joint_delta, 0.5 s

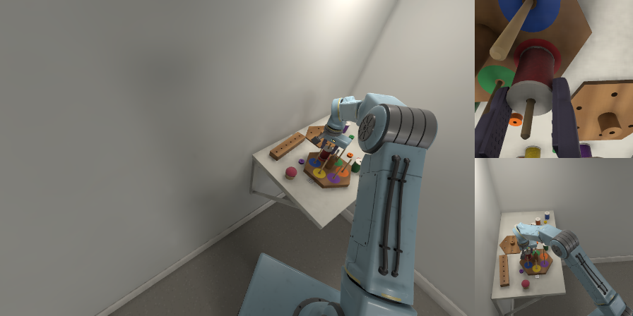R joints -10 50 1 73 -19 67 14, 681 115 78, 1 0 -100, 35 94 1, 37. Torso joints 522. Base. Camera 10 218 656, 59 28 -76, 43 -90 0

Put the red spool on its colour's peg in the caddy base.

R500500500502501496501515 B500500500
